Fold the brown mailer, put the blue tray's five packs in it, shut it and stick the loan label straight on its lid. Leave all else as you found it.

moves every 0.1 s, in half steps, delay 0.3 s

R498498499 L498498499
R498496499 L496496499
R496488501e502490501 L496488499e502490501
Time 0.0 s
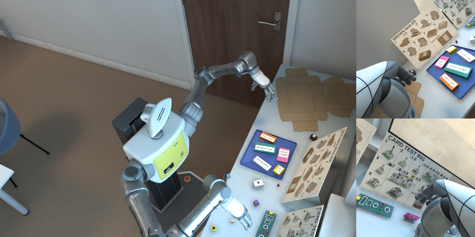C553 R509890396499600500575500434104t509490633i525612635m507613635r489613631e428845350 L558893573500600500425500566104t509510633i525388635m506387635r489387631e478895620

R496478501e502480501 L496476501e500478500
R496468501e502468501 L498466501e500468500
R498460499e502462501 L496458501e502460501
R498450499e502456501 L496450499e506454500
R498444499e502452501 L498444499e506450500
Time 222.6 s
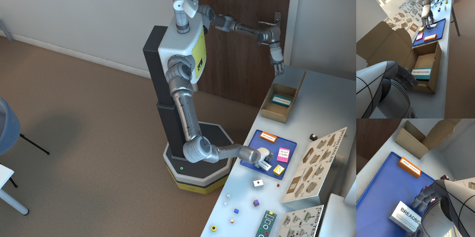C553 R550947494507599492572501569053t513517634i525585635m507586635r489586631e469837455 L589919644500600500478500598075t511495634i525404636m507403635r489403631e517877720

hold
Rt501503500i500497500m500496500r500496500
Rt501507500i500494500m500493500r500493500
Rt502510500i500490500m500490500r500490500
Rt502510500i500489500r500495500
Rt500503500i500490500m500495500r500495500
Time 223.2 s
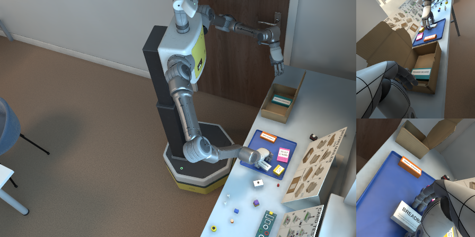C553 R550948494508599493572500569049t513518634i525584635m507583635r489583632e469839456 L589919644500600500478500598075t511495634i525404636m507403635r489403631e517877720

Rt500497500i500495500m500500499r500496500
R495496496t500503499i500498499m500498499r500495500
R495478496t501510498i500496499m500498499r500499500
R498456499t501515497i500494498m500496499r500497499
R498440501t501515497i499493499m500496499r500496499
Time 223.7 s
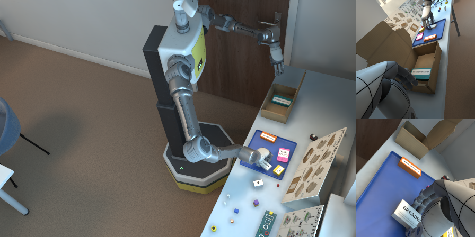C553 R551948494508599493572499569037t514524634i525577636m507576636r489575632e469839456 L589919644500600500478500598075t511495634i525404636m507403635r489403631e517877720

R497436503t501514498m500495499
R499434502t501514497
R498450501t501514497
R498474499t501514497
Rt501514497i500493498
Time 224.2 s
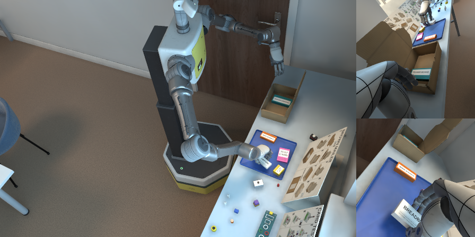C553 R550937494507599492573501569034t514525634i524576635m507575635r489573632e467831453 L589919644500600500478500598075t511495634i525404636m507403635r489403631e517877720

Rt501514497
Rt500514497
Rt500514497
R497498503t500514497
R497496503t500514497
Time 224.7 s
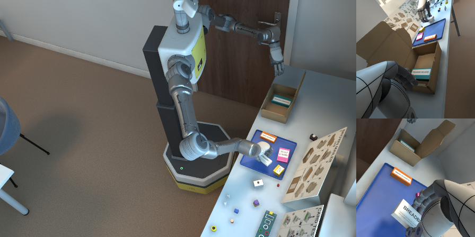C553 R550931494507599492572501569034t514525634i525575635m507575635r489573632e467826452 L589919644500600500478500598075t511495634i525404636m507403635r489403631e517877720

R497496503t500514497
Rt500514497
Rt500514497
R498498501t500514497
R500498508t500514497
R505494545500496500500t500514497e519512506
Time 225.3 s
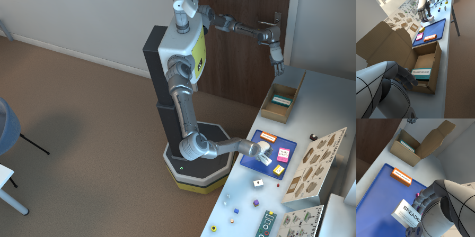C553 R550931494507599492572501569034t514525634i525575635m507575635r489573632e466826452 L589919644500600500478500598075t511495634i525404636m507403635r489403631e517877720

R514490587500490500500t500514497
R520488610500488500500t500514497
R519490612500488500500t500514497
R519490612500488500500t500514497
R519488612500488500500t500514497
R519488612501488498500t500514497
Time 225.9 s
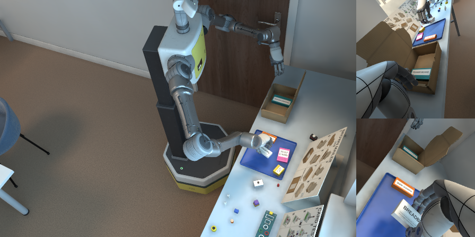C553 R553929511507599492568501573034t514525634i525575635m507575635r489573632e473833455 L589919644500600500478500598075t511495634i525404636m507403635r489403631e517877720

R519490612501488498500t500514497
R522490611501488498500t500514497i499494499
R526490610502488501500t500514497
R533492608502488501500t500514497
R541496604500490500500t500514497
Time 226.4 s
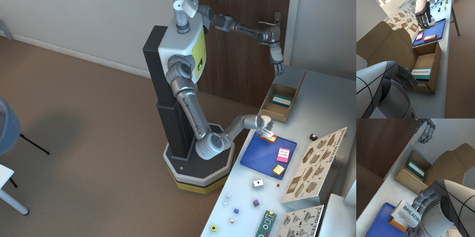C553 R558928537508599493561501579034t514525634i525575635m507575635r489573632e484842461 L589919644500600500478500598075t511495634i525404636m507403635r489403631e517877720

R550498600501490498500t500514497e588516569
R555500597501488498500t500514497e589508574
R558502594501488498500t500514497
R561504591501490498500t500514497
R567510572501494498500t499514497
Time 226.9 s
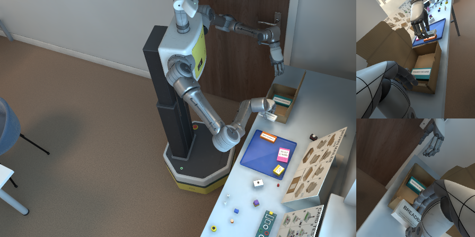C553 R568927564508599494552501585034t514525634i524576635m507575635r489573632e504849476 L589919644500600500478500598075t511495634i525404636m507403635r489403631e517877720

R565522548t499514497
R541544523t499514497
R515560506t499514497
R499570498t499514497
R495568494501500498500t499514497
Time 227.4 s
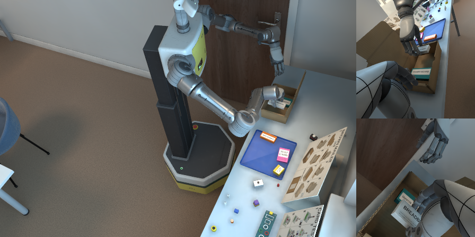C553 R585930585509599494546501589034t514525634i524576635m507575635r489573632e523851496 L589919644500600500478500598075t511495634i525404636m507403635r489403631e517877720

R495550496t499514497
R497528497t499514497
R499514498t499514497
R499512498500500500500t499510498i500495499m500497499r500497499
Rt500504500i500499500m500499500r500499500
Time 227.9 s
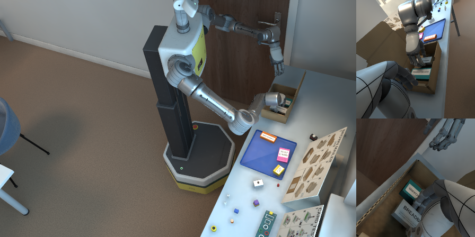C553 R587946586509599495546501589034t514525634i524576635m507575635r489573632e522859503 L589919644500600500478500598075t511495634i525404636m507403635r489403631e517877720

Rt500500499i500501500m500501500r500501500
R496502499t500500499
Ri500502500m500502500r500502500
Rt500500501
Rt500498500i500505500m500504500r500503500
Rt499496500i500507500m500506500r500506500
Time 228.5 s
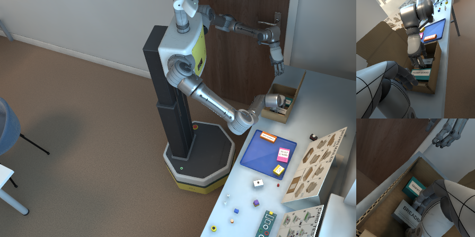C553 R587948586509599495546501589036t514523634i524576635m507575635r489574632e521861504 L589919644500600500478500598075t511495634i525404636m507403635r489403631e517877720

Ri501509501r500507500
Rt500499500i501509501
Ri501508501m500501500
Ri501507501
Ri501506501
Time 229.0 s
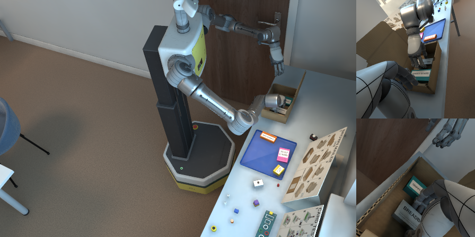C553 R587948586509599495546500589045t513519634i524580635m507581635r489582632e521861504 L589919644500600500478500598075t511495634i525404636m507403635r489403631e517877720

Rr500499500
hold
R498494499t500498500i501507500m500502500r500502500
R498458499498502499500t499495500i500511500m500506500r500506500
R497418497498504499500i500506500m500505500
R491396489500504500500i499498500e510444457
R480400477500504500500i500495500e504442451
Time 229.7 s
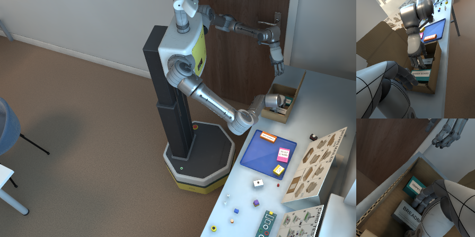C553 R587947586509599495546501589051t513519634i526588636m507583635r489583632e521860504 L589919644500600500478500598075t511495634i525404636m507403635r489403631e517877720

R462432453499504502500
R444466429499504502500i500498500
R433486416501504502500
R429492415502506501500
R430496413
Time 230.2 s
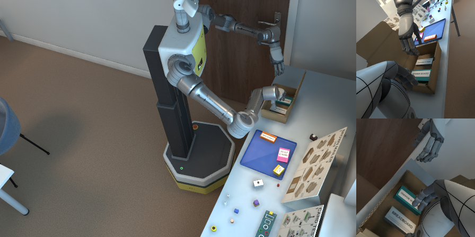C553 R582926580509599494549501587057t513515634i525588636m507587635r489588632e520850492 L589919644500600500478500598075t511495634i525404636m507403635r489403631e517877720

R435502410499504502500
R454514407499504502500
R474528403499504502500
R494538400499504502500
R504540407499504502500
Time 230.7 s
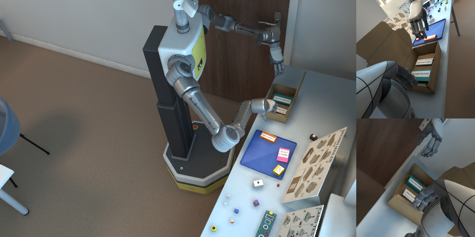C553 R566925557509599494553500585056t513515634i525587636m507587635r489588632e501847473 L589919644500600500478500598075t511495634i525404636m507403635r489403631e516877720

R505526441500504500500
hold
hold
R498498501
R498504499
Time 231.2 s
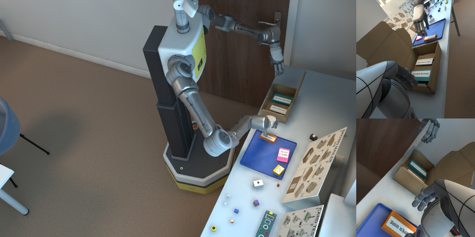C553 R565933537508599494556500583056t513515634i525587636m507587635r489588632e491842465 L589919644500600500478500598075t511495634i525404636m507403635r489403631e517877720

R498536499
R498566499500498500500
R496562499
R497536497
R490514491
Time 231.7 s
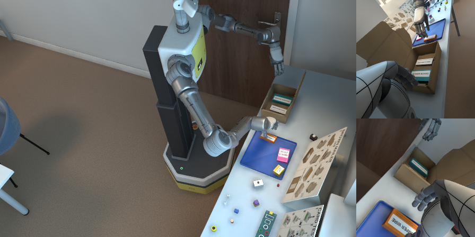C553 R565938537508599494556501583056t513515634i525587636m507587635r489588632e492844465 L589919644500600500478500598075t511495634i525404636m507403635r489403631e517877720

R486504483
R483500478
R483502478
R487510482
R491520489i500498500
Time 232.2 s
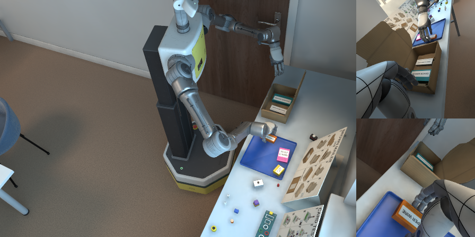C553 R563945535508599494555501584056t513515634i525587636m507587635r489588632e490849467 L589919644500600500478500598075t511495634i525404636m507403635r489403631e517877720

R492520493i500497500
Rt501503500i500499500m500497500r500496500
Rt501507500i500500501m500493500r500493500
Rt502510500m500490500r500490499
Rt502510500m500490500r500494499
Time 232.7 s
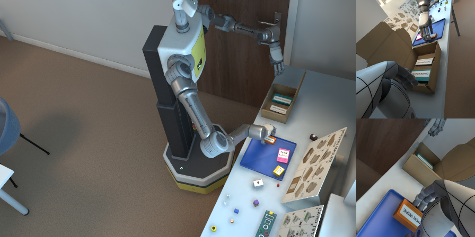C553 R562946532510599496555498584057t513515634i524590635m507586635r489587632e488848466 L589919644500600500478500598075t511495634i525404636m507403635r489403631e517877720

Rt499500500i500496501m500502500r500501500
Rt500504499i500493500m500503499r500503500
Rt500509498i500490500m500501499
Rt500509498
R495506494t500506499
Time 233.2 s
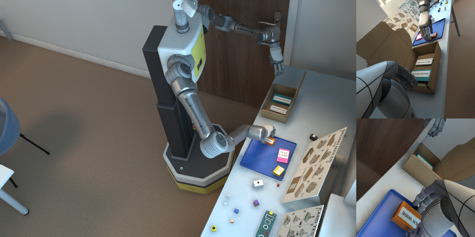C553 R562946532510599496555498584047t514523634i524591635m507580635r489580631e488848466 L589919644500600500478500598075t511495634i525404636m507403635r489403631e517877720

R494488492t500508498i500488499m500494499r500498500
R495466494t500507498i500488499r500496500e509470490
R497446497t500508498i500493499m500491498r500496500e508460486
R498436501t500511498i500497500m499492499r500497500e509454484
R498436501t500511498e506454485
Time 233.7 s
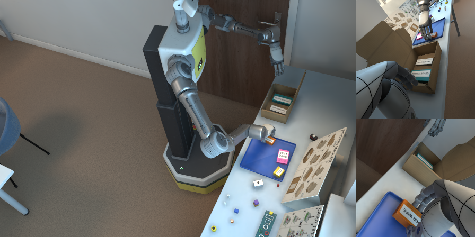C553 R561945531509599495555499584038t515528633i524583635m507582635r489580631e488847465 L589919644500600500478500598075t511495634i525404636m507403635r489403631e517877720

R498450501t501512498i500497500r500498500e507462490
R498474499t501512497i500495499m500492498
Rt501512498i500495500r500498500
Rt501512498
Rt501512497
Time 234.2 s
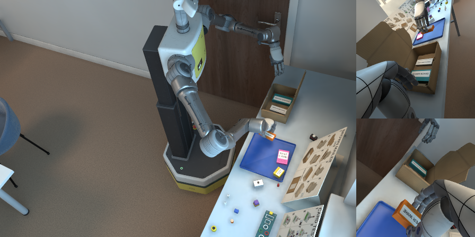C553 R561931531508599494555501583038t515528633i525582635m506581636r489576631e488837461 L589919644500600500478500598075t511495634i525404636m507403635r489403631e517877720

R500494523t501512497
R500486563500498500500t501512497
R502482592500496500500t501512497
R504482601498496499500t501512497
R512484601500496500500t501512497
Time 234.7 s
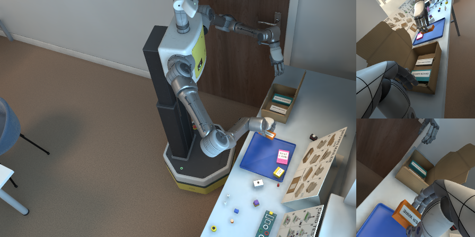C553 R561930534508599494555500584037t515528634i525582636m506581636r489575631e489837461 L589919644500600500478500598075t511495634i525404636m507403635r489403631e517877720

R521486600500496500500t501512497
R533490595501494498500t501512497
R542496591t501512497
R549500589501496498500t501512497e573516569
R549500587500496500500t501512497e572510573
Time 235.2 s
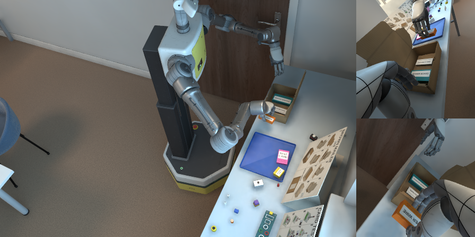C553 R565926560508599494552501586037t515528634i525582636m506581636r489575631e499847471 L589919644500600500478500598075t511495634i525404636m507403635r489403631e517877720

R551500588500496500500t501512497e567508576
R551500588501496498500t501512497i499495499e562508581
R550500585501496498500t501512497
R552500586501494498500t501512497
R557506575t501512497
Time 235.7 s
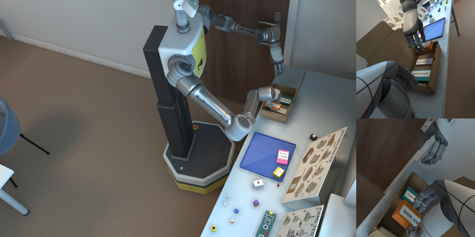C553 R578927583508600494548502587037t515528634i525582636m506581636r489575631e517851489 L589919644500600500478500598075t511495634i525404636m507403635r489403631e517877720

R564516558t501512497
R554538535t501512497
R528564512t501512497
R504568499t501512497
R497544495t501512497
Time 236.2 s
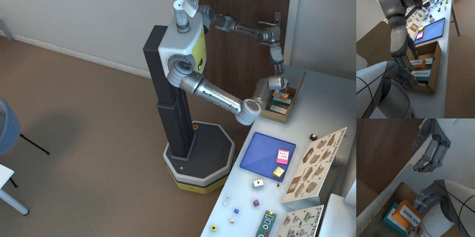C553 R594930603508599494546502589037t515528634i524582635m506581636r489575631e531851511 L589919644500600500478500598075t511495634i525404636m507403635r489403631e517877720

R495522496t501512497
R497518495t501513497
R497520495t500507499i500498500m500496499
Rt500501500i500501500m500501500
Rt500501500r500502501
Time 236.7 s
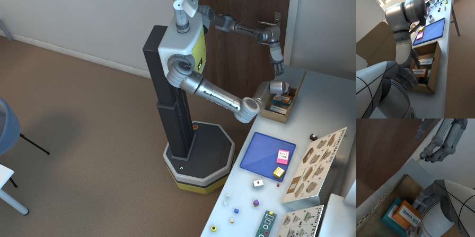C553 R596940604510599495546500589037t515527634i524581635m506580636r488575630e531857519 L589919644500600500478500598075t511495634i525404636m507403635r489403631e517877720

Rt500501499i500502500m500502500
Ri500502500m500502500r500504502
Rt500501499i500502500m500503500
Rt500499500i500504500m500504500r500508503
Ri500502500m500502500r500509503
Rt500499500r500510503
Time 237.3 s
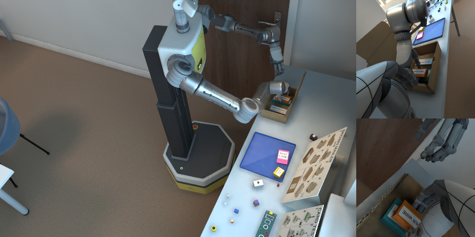C553 R596941604511599495545500589042t514524634i524583635m506581635r488573628e530858519 L589919644500600500478500598075t511495634i525404636m507403635r489403631e517877720

Rt500499500i500498500r500506501
Rt499497500r500502500
Ri500498500r500500499
hold
Rr500499500
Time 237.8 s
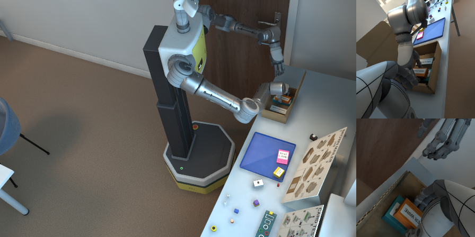C553 R596943604509599495546501589046t514522634i524585635m507584635r488583631e530859520 L589919644500600500478500598075t511495634i525404636m507403635r489403631e517877720

hold
Ri501498500m500500501
hold
R497498495
R495500494
hold
Ri499498500
Rm500501500
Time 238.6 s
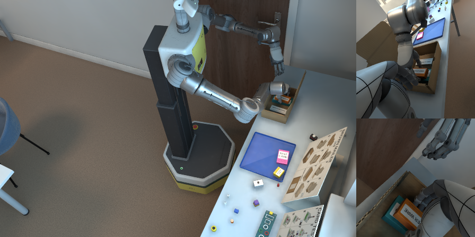C553 R596943603509599494546501589048t514520634i525584635m507584636r488583631e530858519 L589919644500600500478500598075t511495634i525404636m507403635r489403631e517877720

R496492499t500498500i499499500m500502500r500502500
R497456497500504500500t499494500i500504500m500506499r500506500
R496416493500506500500t499492500i500508500m500508499r500508500
R478412469500508500500t499493500m500505500
R458434444500508500500r500503500e481470422
R441462422500508500500i501501500
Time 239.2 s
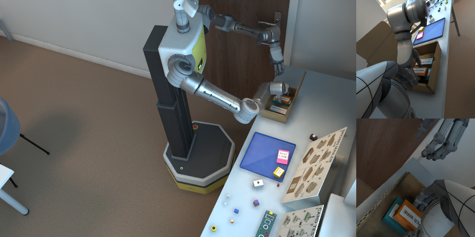C553 R596940603509599494547501588052t513518634i524584635m506586636r488585631e530857518 L589919644500600500478500598075t511495634i525404636m507403635r489403631e517877720

R436484413499508502500
R433496408499508502500
R434498406499508502500
R433496408501508502500
R433496408501508502500
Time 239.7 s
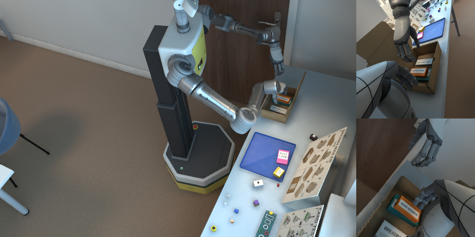C553 R584925586509599493554501584065t512511634i525591635m506592636r488591631e519853493 L589919644500600500478500598075t511495634i525404636m507403635r489403631e517877720

R434498406499508502500
R439500403499508502500
R457504398500508500500e433468439
R477508393500508500500
R495510390499508502500
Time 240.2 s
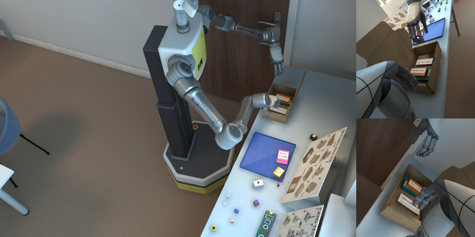C553 R569924565508599493559500581065t512511634i525591635m506592636r488591631e503852477 L589919644500600500478500598075t511495634i525404636m507403635r489403631e516877720

R505510389499508502500
R509510390500508500500
R509512390500508500500
R509512390498508499500
R509510390498508499500
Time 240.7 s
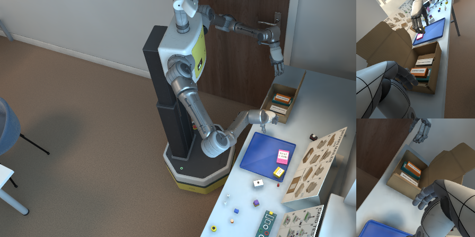C553 R565927534508599493565500576065t512511634i525591635m506591636r488591631e486840462 L589919644500600500478500598075t511495634i525404636m507403635r489403631e517877720

R507512390499510502500
R509510390500510500500
R509512392500508500500
R508512394500508500500
R509512396499508502500
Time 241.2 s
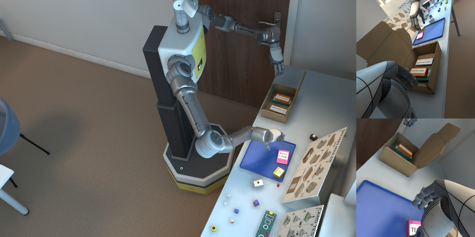C553 R567930509507599492570500571065t512511634i525591635m506591636r488591631e483831457 L589919644500600500478500598075t511495634i525404636m507403635r489403631e517877720

R510510401498508501500e594418534
R511498428
R498500472498502501500
R496498499
hold
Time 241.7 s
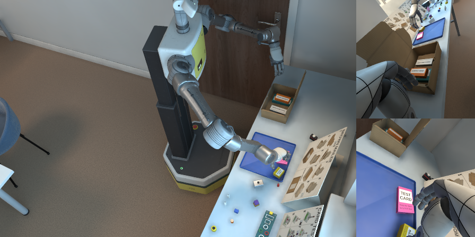C553 R571933481507599492575500566065t512511634i525591635m506591636r488591631e496813460 L589919644500600500478500597075t511495634i525404636m507403635r489403631e517877720

hold
hold
hold
R500498508
hold
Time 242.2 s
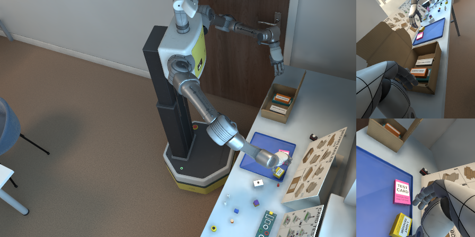C553 R571933477506599491576501565065t512511634i525591635m506591636r488591631e498812461 L589919644500600500478500598075t511495634i525404636m507403635r489403631e517877720

hold
hold
R498536499500498500500
R497568497500496500500
R497562497500496500500
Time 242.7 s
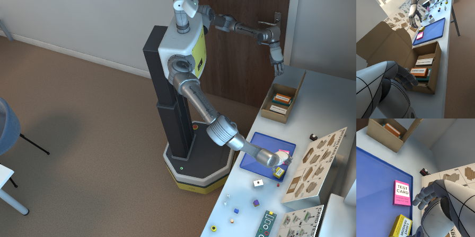C553 R571933478506599491576501565065t512511634i525591635m506591636r488591631e498812461 L589919644500600500478500598075t511495634i525404636m507403635r489403631e517877720

R498532499
R498514501
R496512501
hold
hold
